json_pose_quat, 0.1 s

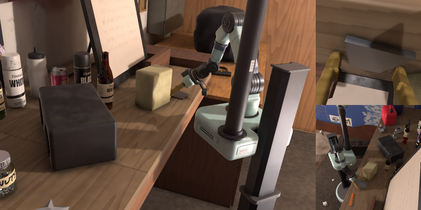R 404 87 17, 59 42 -70, -58 81 0, 90. Camera -681 726 517, 81 -42 -42, -43 -90 7
{"arm": {"position": [0.404, 0.087, 0.017], "rotation": [0.372, -0.281, 0.877, 0.119], "gripper": 0.090}}

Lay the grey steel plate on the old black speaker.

{"arm": {"position": [0.404, 0.087, 0.016], "gripper": 0.080}}
